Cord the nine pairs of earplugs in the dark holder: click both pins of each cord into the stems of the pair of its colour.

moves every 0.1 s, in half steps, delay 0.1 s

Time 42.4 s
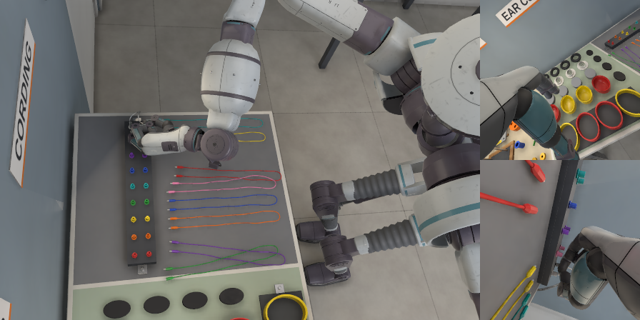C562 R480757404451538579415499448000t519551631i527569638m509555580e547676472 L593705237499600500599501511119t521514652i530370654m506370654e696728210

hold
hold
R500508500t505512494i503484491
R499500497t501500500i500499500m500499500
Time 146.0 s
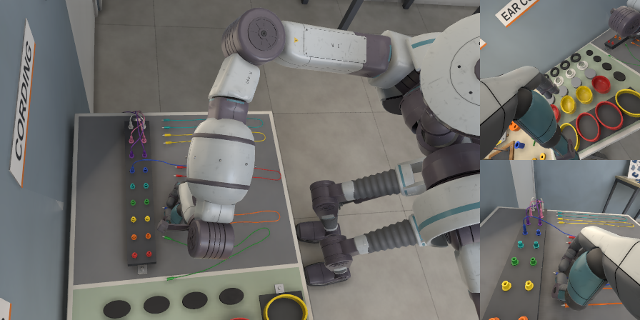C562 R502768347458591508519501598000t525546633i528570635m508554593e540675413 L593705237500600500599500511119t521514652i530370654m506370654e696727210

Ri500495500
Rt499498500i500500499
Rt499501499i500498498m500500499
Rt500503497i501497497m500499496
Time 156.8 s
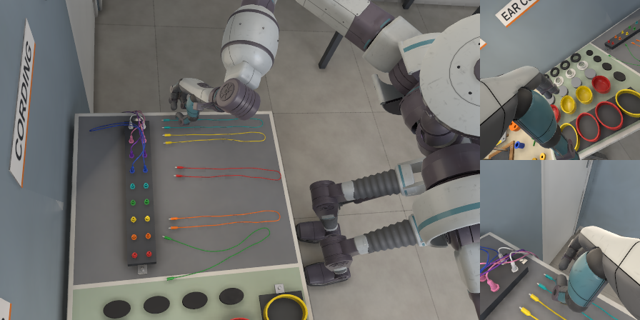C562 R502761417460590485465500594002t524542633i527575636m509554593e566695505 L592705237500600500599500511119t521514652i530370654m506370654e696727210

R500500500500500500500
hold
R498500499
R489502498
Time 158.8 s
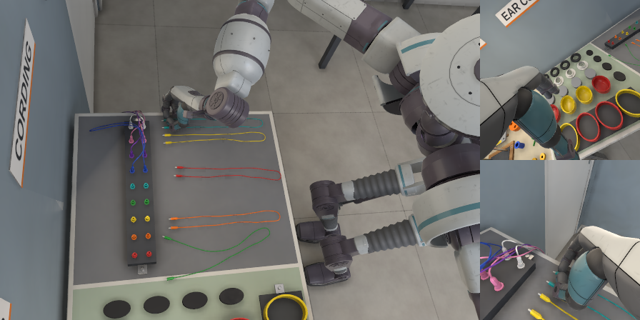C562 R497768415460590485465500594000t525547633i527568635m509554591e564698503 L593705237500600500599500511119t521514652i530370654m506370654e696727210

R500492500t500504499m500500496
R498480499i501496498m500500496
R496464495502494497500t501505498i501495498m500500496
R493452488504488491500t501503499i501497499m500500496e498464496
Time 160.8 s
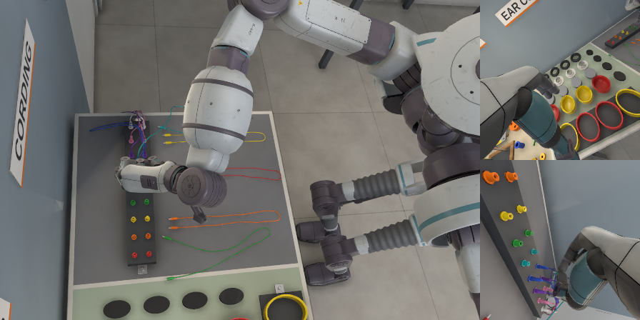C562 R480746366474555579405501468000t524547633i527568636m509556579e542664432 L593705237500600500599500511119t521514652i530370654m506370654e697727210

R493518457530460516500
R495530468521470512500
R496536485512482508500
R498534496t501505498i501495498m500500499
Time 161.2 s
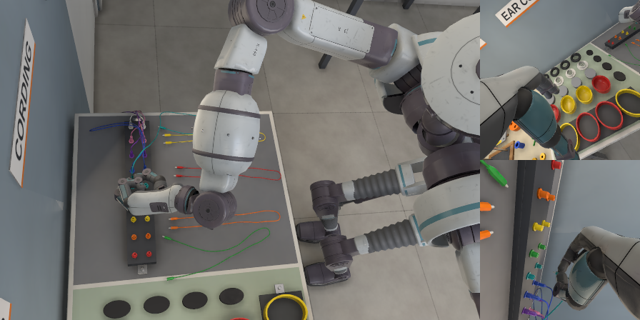C562 R477750359452538579414500448000t524547633i527568636m509556579e542664424 L593705237500600500599500511119t521514652i530370654m506370654e697727210

R500522500t501503499i501497499
Rm500500501
hold
Rt501504498
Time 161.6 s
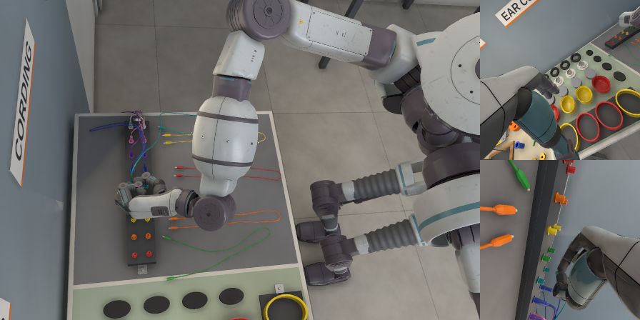C562 R477753359451537579415500448000t524547633i528568636m509556579e541665423 L593705237500600500599500511119t521514652i530370654m506370654e697727210

R500502500
R502506501
R502510501499500502500
R502510501
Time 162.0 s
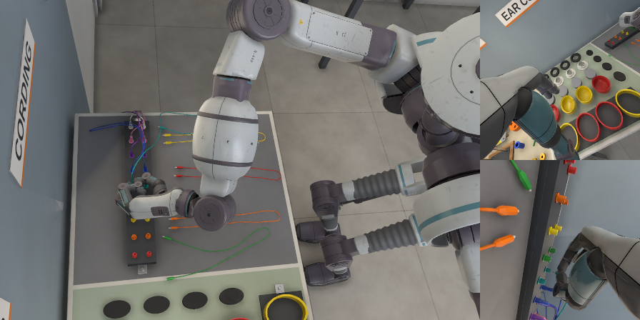C562 R477754359451538579415499448000t525547633i528568636m509556580e541666423 L592705237500600500599500511119t521514652i530370654m506370654e697727210

R500510500499500502500
hold
R500506500i500496498
Rt501505497i500495497
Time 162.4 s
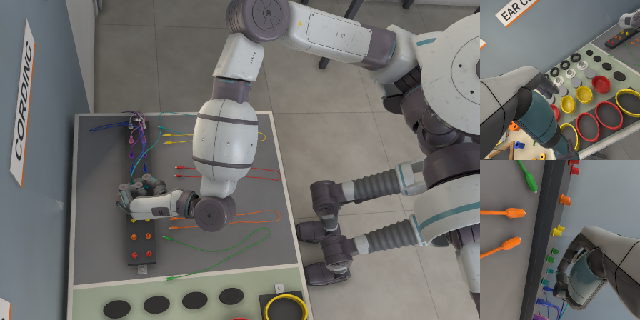C562 R477755359451538579415498448000t524547633i528568636m509556580e541667423 L593705237500600500599500511119t521514652i530370654m506370654e697727210

Rt502506497m500500499
Rt502507497i501494497
Rt503513493i503488493m500500501
Rt504521487i504480487
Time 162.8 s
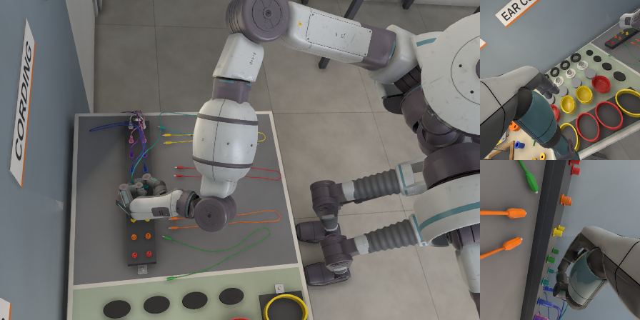C562 R477755359451538579415498448000t525548633i530568636m509556580e541667423 L593705237500600500599500511119t521514652i530370654m506370654e697727210

R500504500t505524484i505477483
R501508498t505525484i503475482
R500510500t505523486i504476483m500500499
R502514501t507525484i506475481
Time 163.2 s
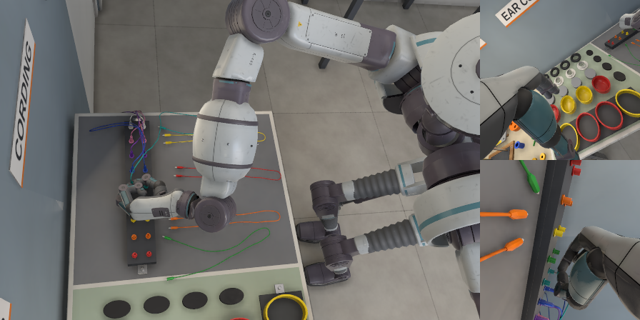C562 R478755359451538579415498448000t523549632i527568637m509556580e541667423 L593705237500600500599500511119t521514652i530370654m506370654e697727210

R503520499i506474480
R503524499t507526483m500500499
R503526499
hold
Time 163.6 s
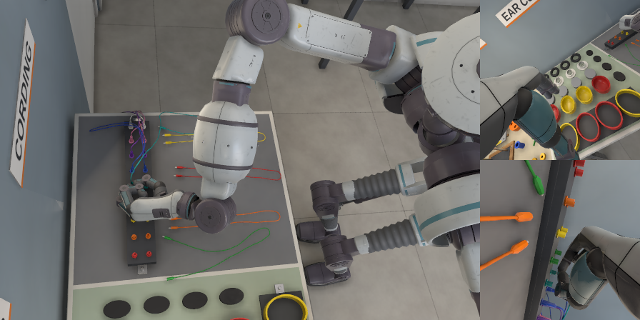C562 R478757359451537579415497448000t522549632i527568637m509556579e540668422 L593705237499600500599501511119t521514652i530370654m506370654e697727210

hold
R502510501t505520488i505478485
R500502500t502507497i502492496
R500500500t500499500i500500499
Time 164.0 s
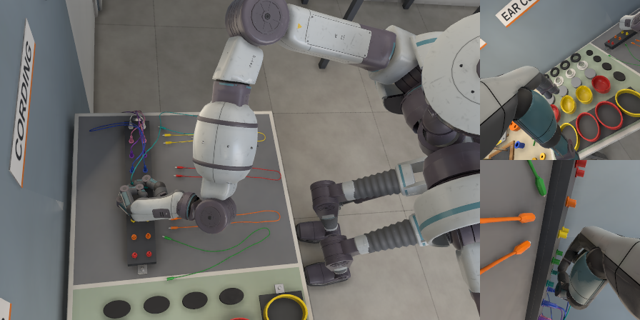C562 R478757359451538578415498448000t522549633i527568637m509556579e541668422 L593705237500600500599500511119t521514652i530370654m506370654e697727210

Ri500501500
Rt500499500
R500496500t500498499i500502500
R502484497t500496500i500504500
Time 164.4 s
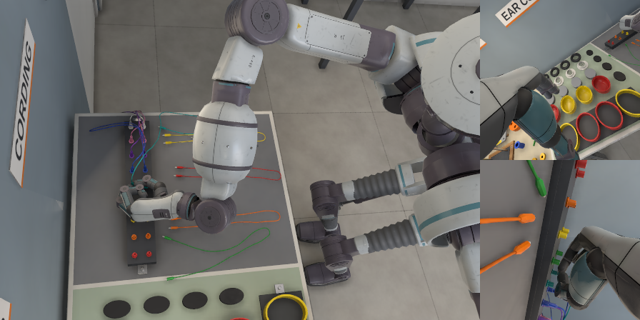C562 R478757359451538579415498448000t522548633i527569637m509556579e541668422 L593705237500600500599500511119t521514652i530370654m506370654e697727210

R506468492498502499500t501494500i499507499m500499504
R512456496493514496500t501496501i499505499m500500507
R514452504484526492500t501498500i499502499m500500507
R512466525472544488500t501499500m500500508
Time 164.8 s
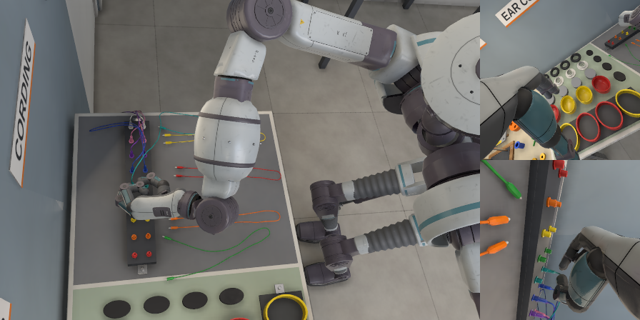C562 R480749358459543580410498455002t523543633i526575636m509555585e542664423 L593705237500600500599500511119t521514652i530370654m506370654e697727210

R510484543463558487500m500499506e492528540
R511498555455568489500i500499500m500499506
R512502561451570494500m500500503e497520558
R514500565451572501500e509476552
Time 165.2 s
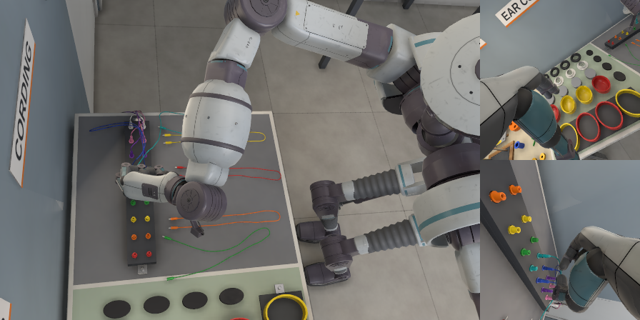C562 R485748369499570572400498500002t524542633i527575636m509554592e540669434 L592705237500600500599500511119t521514652i530370654m506370654e696727210

R518498563452572507500e514464555
R521494562452574514500e518464567
R521500565453574519500e516486583
R521498565456572526500
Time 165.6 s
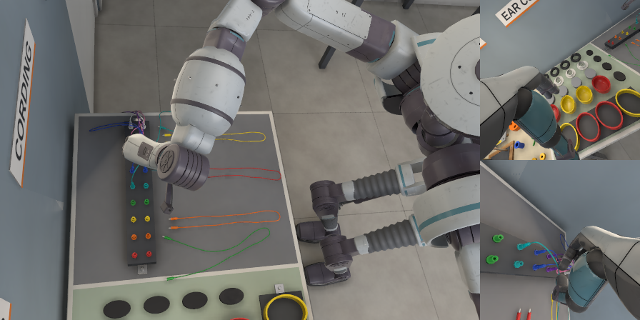C562 R490749380520591537414498550002t524542633i527574636m509555592e544663448 L593705237499600500599500511119t521514652i530370654m506370654e696728210

R524502564460572531500
R526504561467572535500
R528506559472572539500e525488567
R527510557477572542500e524478550
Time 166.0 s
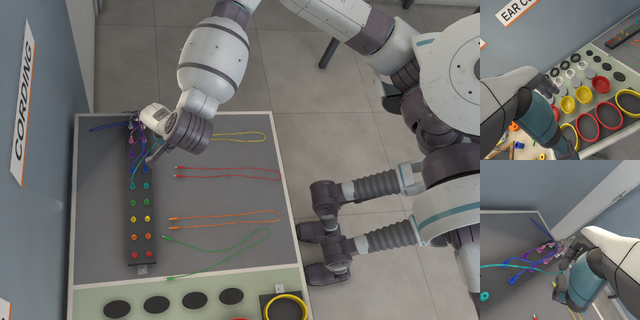C562 R495750392506600504451499587002t524542633i527574636m509555592e548665467 L592705237500600500599500511119t521514652i530370654m506370654e696727210

R528510555482572545500e519494544
R528520552489570545500e509512530
R524526547495564543500e499520512
R519530537502556537500e493514493
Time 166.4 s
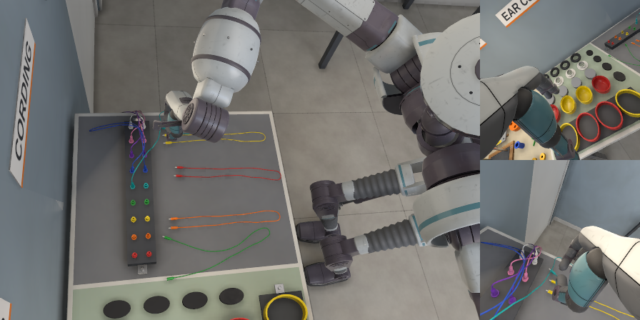C562 R499754404470595500504501600002t524542633i527574636m509555592e551666474 L593705237500600500599500511119t521514652i530370654m506370654e696727210

R515530527503546531500e492490473
R510534517505530521500e490492472
R505532511503514509500e490508479
R501524506502506501500
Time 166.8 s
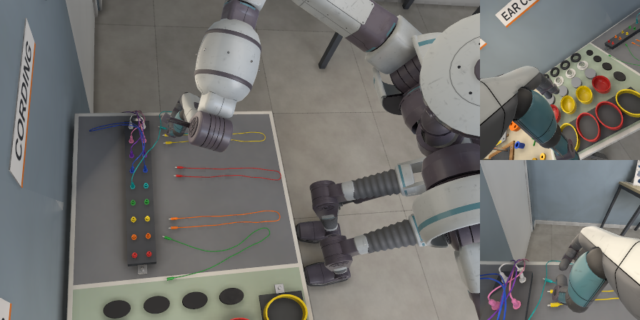C562 R501760407459591509522501598002t524542633i527574636m509555592e549666470 L593705237500600500599500511119t521514652i530370654m506370654e696727210

R499510502
hold
hold
hold
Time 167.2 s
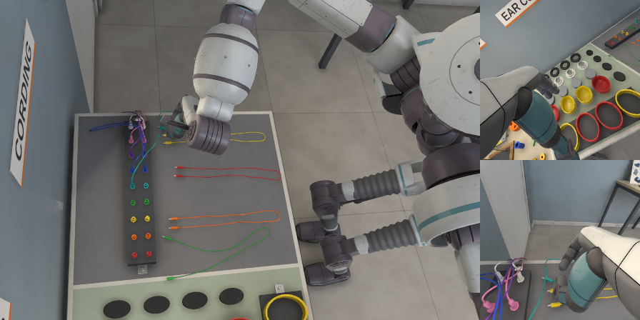C562 R501761407459591509523500597002t524542633i527574636m509555592e549667470 L593705237500600500599500511119t521514652i530370654m506370654e696727210

hold
R492500502500494500500
R484502502502488501500
R476502503500482500500
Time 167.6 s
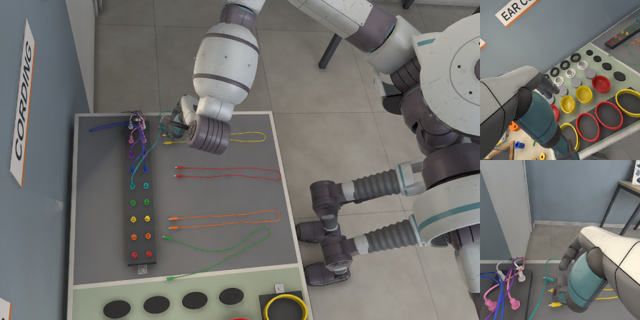C562 R499761408459591508519500598002t524542633i527574636m509555592e549666470 L592705237500600500599500511119t521514652i530370654m506370654e696727210

R472504503500478500500
R468508505500476500500
R469514503499478502500
R477520502499484502500
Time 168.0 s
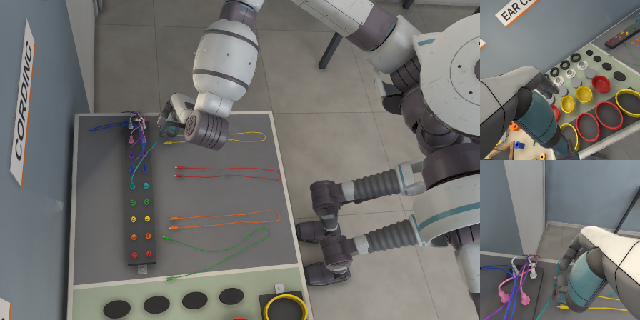C562 R493763408458591501503500600002t524542633i527574636m509555592e550667473 L593705237500600500599500511119t521514652i530370654m506370654e696727210

R490526501
R497524501500496500500
R500520500t500501501i500498500
R500512500t501505501i501495500
